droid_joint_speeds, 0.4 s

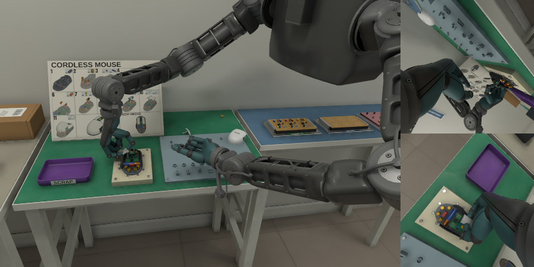R joints 43 25 -46 69 47 -90 41, 552 -192 40, -60 16 -78, 76 -18 -62, 8, tips 17 29 106, 18 61 107, 7 43 70, -10 41 63. L joints 48 42 -97 105 44 15 -105, 429 -54 116, 76 -64 8, 59 74 33, 3, tips 15 -34 124, 16 -60 126, 7 -44 74, -10 -40 66. Torso joints 424. Base. Camera 710 618 587, -40 -77 -50, -90 44 5

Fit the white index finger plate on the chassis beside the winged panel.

[0.00, 0.00, 0.00, 0.00, 0.00, 0.00, 0.00, 0.87, 0.000, -0.010, 0.001, 0.000, 0.008, -0.002, 0.000, 0.000, 0.000, 0.000, 0.000, 0.000, 0.00, 0.00, 0.00, 0.00, 0.00, 0.00, 0.00, 0.97, 0.000, 0.000, 0.000, 0.000, 0.000, 0.000, 0.000, 0.000, 0.000, 0.000, 0.000, 0.000, 0.000, 0.000, 0.000, 0.000]
